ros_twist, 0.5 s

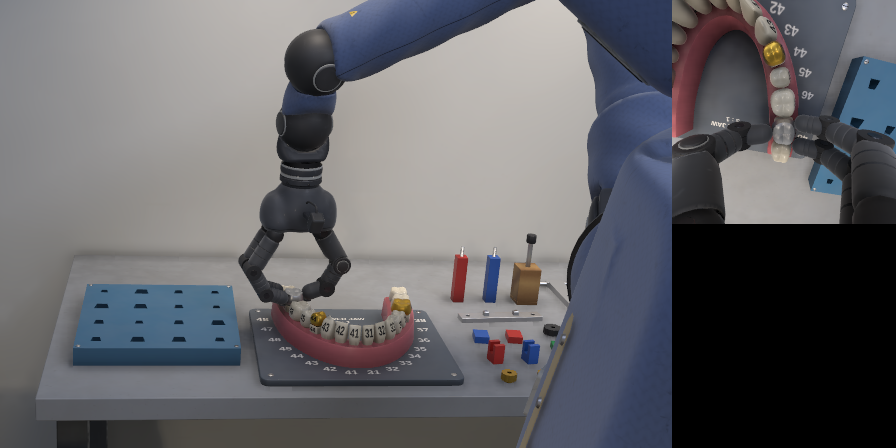R 558 -579 857, 1 -1 -100, 82 57 1, 24, tips 0 -25 159, 15 21 160, -15 21 160. Base. Camera 94 777 1420, 27 -92 -30, -95 -31 7

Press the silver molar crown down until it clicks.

twist: {linear: {x: 0.029, y: 0.022, z: 0.039}, angular: {x: 0.00, y: 0.00, z: 0.00}}
gripper: {position: 0.033}
thumb: {thumb_x: 0.000, thumb_y: -0.003, thumb_z: 0.000}
index: {index_x: 0.000, index_y: 0.006, index_z: 0.000}
middle: {middle_x: 0.000, middle_y: 0.008, middle_z: 0.000}
cmd_vel: {linear: {x: 0.000, y: 0.000}, angular: {z: 0.000}}
